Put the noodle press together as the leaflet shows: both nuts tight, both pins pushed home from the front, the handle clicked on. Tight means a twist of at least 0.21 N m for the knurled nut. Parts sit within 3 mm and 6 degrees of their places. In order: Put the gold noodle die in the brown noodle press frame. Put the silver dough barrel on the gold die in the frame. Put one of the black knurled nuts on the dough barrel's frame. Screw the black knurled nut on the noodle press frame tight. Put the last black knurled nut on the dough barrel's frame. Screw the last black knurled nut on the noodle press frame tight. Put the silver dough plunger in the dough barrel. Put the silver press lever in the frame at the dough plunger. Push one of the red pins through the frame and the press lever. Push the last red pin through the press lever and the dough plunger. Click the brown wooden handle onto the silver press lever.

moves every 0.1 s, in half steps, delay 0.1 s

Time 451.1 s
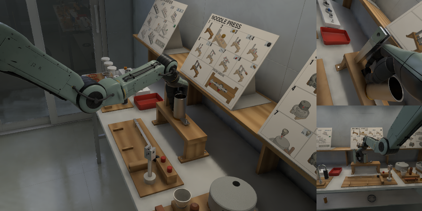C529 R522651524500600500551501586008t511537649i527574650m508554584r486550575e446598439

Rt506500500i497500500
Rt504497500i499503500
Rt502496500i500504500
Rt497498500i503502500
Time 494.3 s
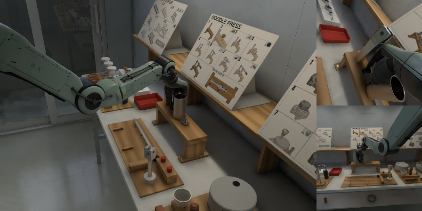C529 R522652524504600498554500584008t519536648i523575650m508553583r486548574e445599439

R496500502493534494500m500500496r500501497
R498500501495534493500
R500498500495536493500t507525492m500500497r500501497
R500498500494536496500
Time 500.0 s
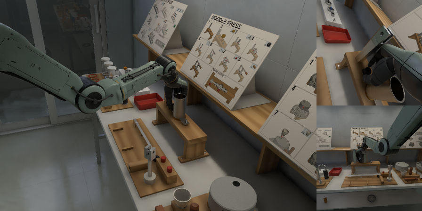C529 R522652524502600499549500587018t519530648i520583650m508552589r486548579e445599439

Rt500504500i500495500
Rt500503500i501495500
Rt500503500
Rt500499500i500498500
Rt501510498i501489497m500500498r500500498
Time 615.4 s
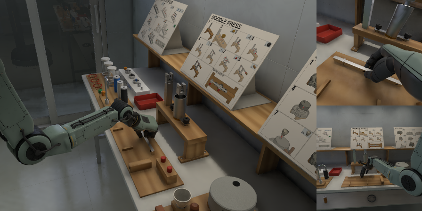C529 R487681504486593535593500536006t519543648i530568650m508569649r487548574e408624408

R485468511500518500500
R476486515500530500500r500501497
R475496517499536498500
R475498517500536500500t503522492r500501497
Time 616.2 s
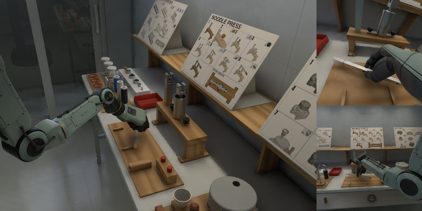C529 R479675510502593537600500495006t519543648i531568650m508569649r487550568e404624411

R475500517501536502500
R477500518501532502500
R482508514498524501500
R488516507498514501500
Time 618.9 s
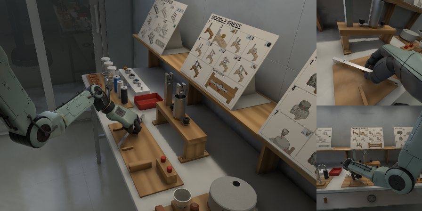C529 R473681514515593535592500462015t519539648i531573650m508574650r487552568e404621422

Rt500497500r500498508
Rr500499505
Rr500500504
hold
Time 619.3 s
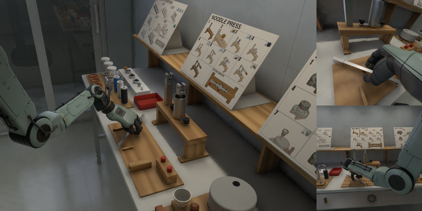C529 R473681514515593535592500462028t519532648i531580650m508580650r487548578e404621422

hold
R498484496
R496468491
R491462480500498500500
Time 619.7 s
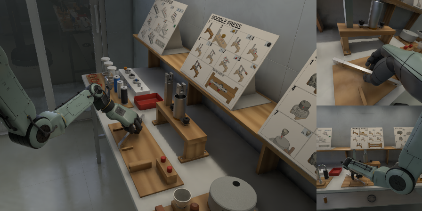C529 R473679514515593535592500462028t519532648i531580650m508580650r487549580e404621422

R488466471500496500500
R489474468498496501500
R492484475500494500500
R495494487498484494500
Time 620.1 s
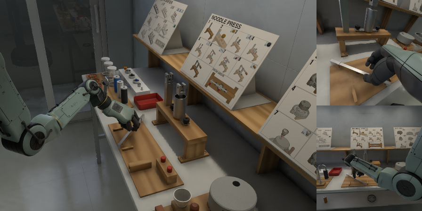C529 R470672508514593535593500465028t519532648i531580650m508580650r487549580e402623416

R498498496495468489500
R500500500493452483500
R500500500493440477500
R500500500494440476500
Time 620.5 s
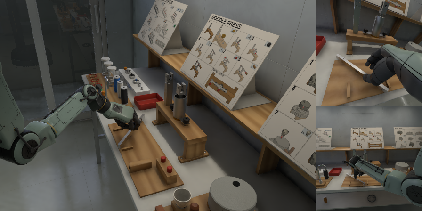C529 R470672507512593534599489493028t519532648i531580650m508580650r487549580e399625408

R499500498493444479500
R500500500493448479500
R502498499497454482500
R502500499496458484500
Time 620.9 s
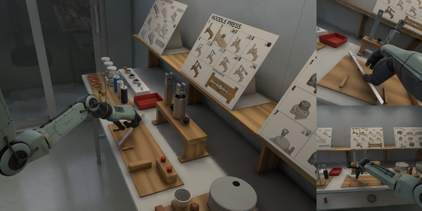C529 R470671507513593534590475535028t519532648i531580650m508580650r487549580e396626398

R500500500496460484500
R499502498496464486500
R499502498497466488500
R500500500497466488500
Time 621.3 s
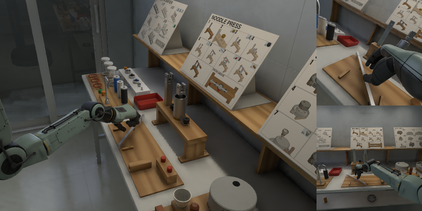C529 R470672507513593535573467560028t519532648i531580650m508580650r487549580e394626395

R502498499496466486500
R502500499495468487500
R502500499495468489500
R500500500495466489500
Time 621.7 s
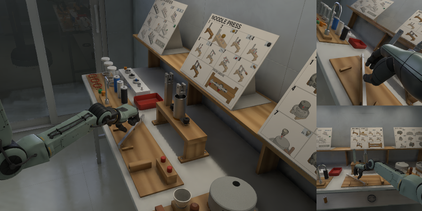C529 R470671507513593535552464577028t519532648i531580650m508580650r487549580e395626395

R500500500495464487500
R500500500494462485500
R500500500496458484500
R500500500495452483500
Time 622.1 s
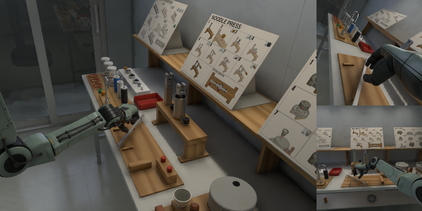C529 R470671507513593535524463590028t519532648i531580650m508580650r487549580e398626398

R503500501492448482500
R502500499491444480500
R502500499490434476500
R500500500488428472500
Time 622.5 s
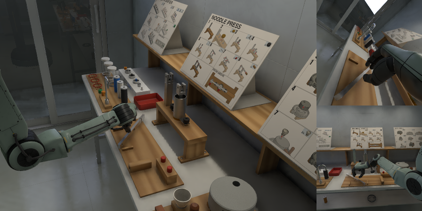C529 R470671507514592536480467592028t519532648i531580650m508580650r487549580e405625403

R501500502488424472500
R500502500487422473500
R502500499487426473500
R502500499487432475500
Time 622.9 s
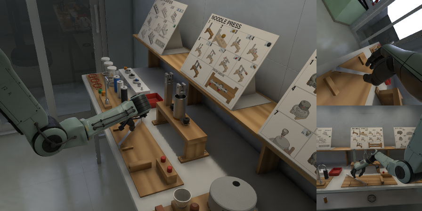C529 R470671507514592536427485567028t519532648i531580650m508580650r487549580e419621414

R500500500490446480500
R500500500490462487500
R499500498492480492500
R500500500497494497500
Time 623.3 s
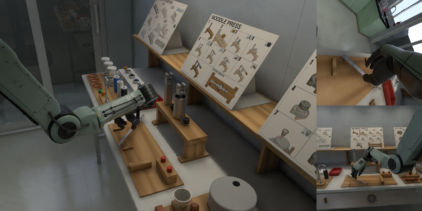C529 R470671507513593536407499536028t519532648i531580650m508580650r487549580e428615423

hold
R500500500500500500500
hold
R500502500
R503514501
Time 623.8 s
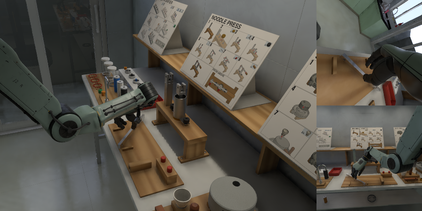C529 R470671507513593535406500535028t519532648i531580650m508580650r487549580e428615424

R503526503
R502530504
R502530506t500501500i500497500m500498500
R502528506t500504500i500494500m500495500
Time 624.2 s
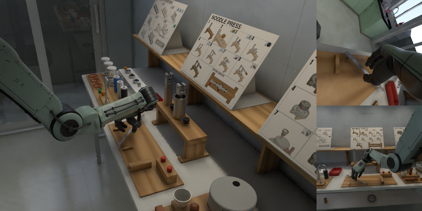C529 R470677508513593535406500535028t519532648i531580650m508580650r487549580e429614425

R502524504
R501516502t500504500i500494499m500495500
Rt500503500i500494500m500495500
Rt500503500i500495500m500495500
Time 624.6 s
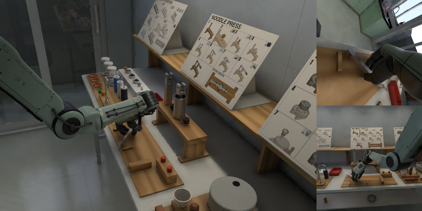C529 R471681509513593535406500535018t520536648i531573650m508574650r487549580e430614426

R499500498t500503500i500495500m500495500
Rt500504500i500494500m500495500
Rt500504500i500499500m500495500
Rt499500500i500499500m500499500
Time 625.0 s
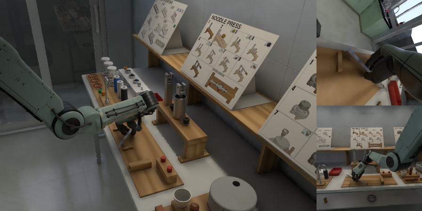C529 R470681508513593535406500535010t520539649i531568651m508568650r487549580e430614426

Rt501508498i499495498m500497498r500500499
Rt502516495i498491497m499493496r500500496
Rt503522492i498489495m499490494
R500496500t502515495i498492497m499493497r500500496
R500476500t502516495i498491497m500492497r500500497
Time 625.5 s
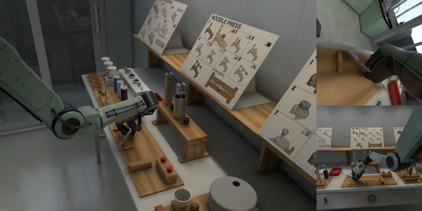C529 R470681508513593535406500535007t520541648i531567650m508567649r487549576e430614426

R501452502r500500497
R500442500503508501500r500500497
R497440499504518500500t502517495m499491496r500501497
R495440498506526500500t502519494i498490496m499490495r500501497
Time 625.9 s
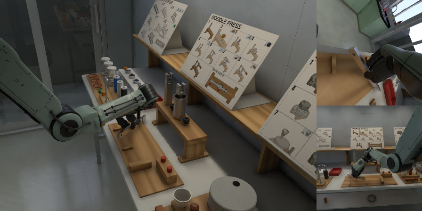C529 R471672508515592535408499539007t520541648i530566650m508567650r487549572e429615424

R492440497507532501500t502522493i498489496m499489495r500501497
R491442495509536501500t502523492i498488495m499490495r500501497
R491442495509536501500i498486495
R489442494509536501500m499490495r500501498
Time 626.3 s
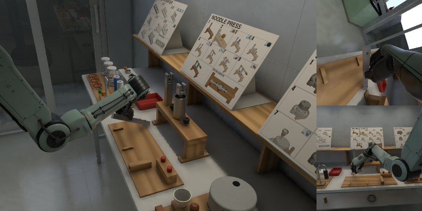C529 R469658507523591535421497561004t518543648i530566650m508565650r487550569e421619417

R489442494509536501500
R491442493508536499500
R492442492508534499500
R492442492509534501500t506521492i496486494r500501500
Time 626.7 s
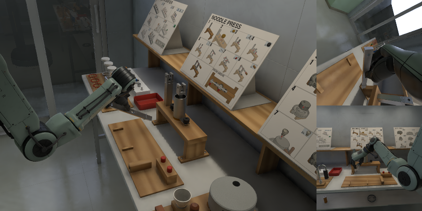C529 R468645506533589533441492580000t516546647i532566650m507560647r487551567e412623411

R495442493507536501500
R500442494506536500500t508519494i496485494m500495498
R504442494508536499500
R509442496508536499500
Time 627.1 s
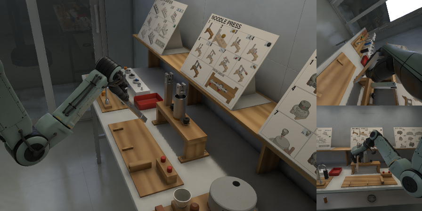C529 R467632504541587527465487593000t516546647i531566650m507559647r487552567e407624407

R514444498508534499500t509519493i496483493m500494497
R524448501508534499500
R532452504506536500500
R538456508506536500500
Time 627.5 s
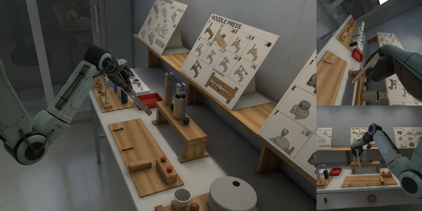C529 R472620503547586520491481598000t517546648i533566650m508559647r487552567e406624408

R541460509508536499500t509520492i494482493
R545466509508536499500
R549470512506536500500
R552474515506536500500
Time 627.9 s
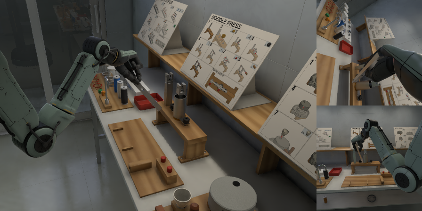C529 R482612505551585511519476595000t517546648i533565651m509559647r487552567e410623414

R553478517508534499500
R555482516508534499500t510521492
R555484516506536498500
R555488518506536498500
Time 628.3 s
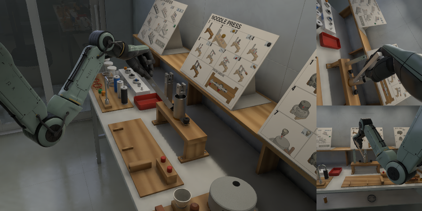C529 R494608508552585502544471585000t517546648i533565651m509559647r487552567e414619423

R556490520508536499500
R558492519508536499500t511521493i494481492
R558496519506536498500
R556500520507534497500
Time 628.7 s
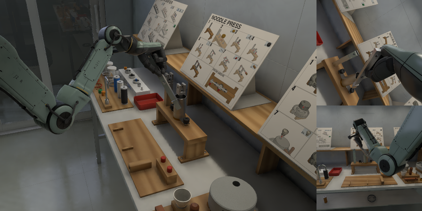C529 R507606512551586491566467568000t518546648i532566651m508558647r487552567e420614433

R554502521508534499500
R554506521508534499500
R552512521507530497500
R540520518507524497500t511524490
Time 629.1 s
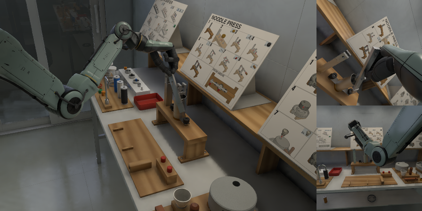C529 R518607515547587481582465545000t518543649i532566651m508556646r487552567e426607443

R524520511507516495500
R510514504503506497500
hold
hold
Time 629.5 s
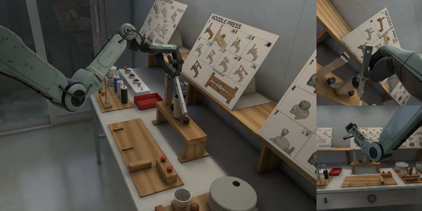C529 R522610517545587478586464535000t521542649i532567651m508554644r487552567e428603448

hold
R504502500500504500500
R499500498501510502500
R497500499499512503500t507525491
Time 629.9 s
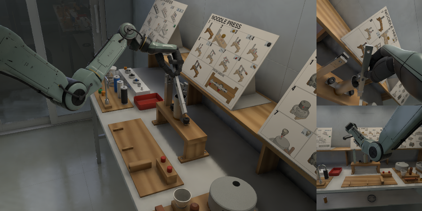C529 R522609517544587477588464532000t521542648i532567651m508554644r487552567e428602448

R496498500497510503500
R493496499500510504500
R490498498500512504500
R488496497498512505500
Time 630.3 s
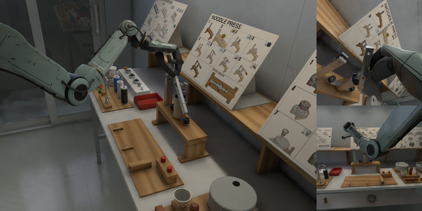C529 R521609516539588473591467524000t521544648i532567651m508554644r487552567e429600452

R482496494498514505500
R471496488498516505500t507522492
R461496484496516506500
R454502484496514506500
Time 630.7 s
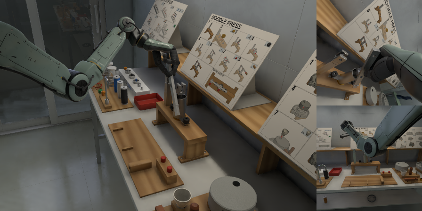C529 R515609514532589467595471514000t521544648i532567651m508554644r487552567e429597455

R453512485498512505500
R453526487
R453536492498504501500
R456542493498502501500
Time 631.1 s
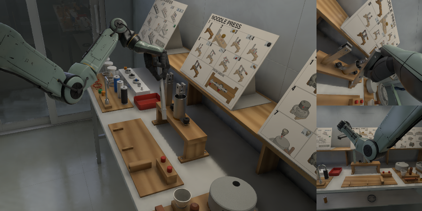C529 R504613511527589464596474508000t521544648i532567651m508554644r487552567e424600454

R456542494
R456542494
R455544495
R456544494
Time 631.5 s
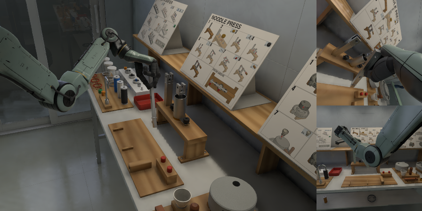C529 R495623510527589464596474508000t521544648i532567651m508554644r487552567e418605450

R457542496
R457542496
R456540494t506522492i495479491
R461538495
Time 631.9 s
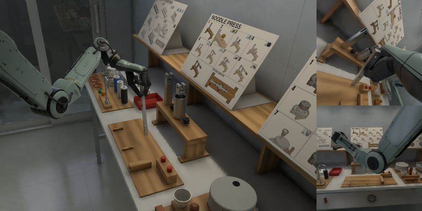C529 R485632509527589464596474508000t521544648i532567651m508554644r487552567e412609446

R466532497
R480518498
Ri491479491
hold
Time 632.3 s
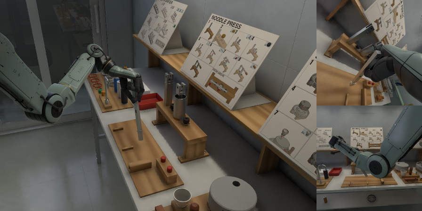C529 R479638508527589464596474508000t521545648i535565651m508554645r487552567e409612443

hold
hold
hold
hold
Rt508522492i490479490
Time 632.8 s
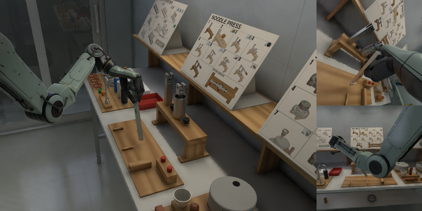C529 R479638508527589464596474508000t521545648i536564651m508554645r487552567e409612443

hold
hold
R491506484495502493500
R482516468491504489500t510522492
